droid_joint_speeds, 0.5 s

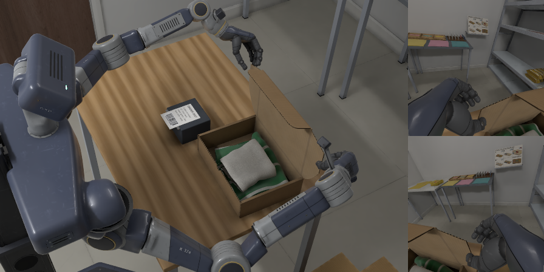R joints 36 72 -36 52 76 -72 17, 695 -242 250, 5 71 -70, 100 -6 0, 30, tips 15 24 124, 21 69 126, 4 69 125, -12 70 122, -27 72 109. L joints 32 85 -63 37 106 -63 7, 724 195 253, -4 -70 -71, -100 6 0, 31, tips 15 -24 125, 21 -70 125, 4 -70 125, -12 -70 121, -27 -72 109. Torso joints 556. Base. Camera -40 -885 1380, 32 58 -75, 88 -48 0

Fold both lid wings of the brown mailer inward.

[-0.06, -0.15, -0.05, 0.11, -0.09, 0.13, 0.06, 0.69, 0.000, 0.000, 0.000, 0.000, 0.000, 0.000, 0.000, 0.000, 0.000, 0.000, 0.000, 0.000, 0.000, 0.000, 0.000, -0.02, -0.11, -0.11, 0.15, -0.02, 0.17, 0.08, 0.68, 0.000, 0.000, 0.000, 0.000, 0.000, 0.000, 0.000, 0.000, 0.000, 0.000, 0.000, 0.000, 0.000, 0.000, 0.000, 0.000, 0.000, 0.000, 0.000]
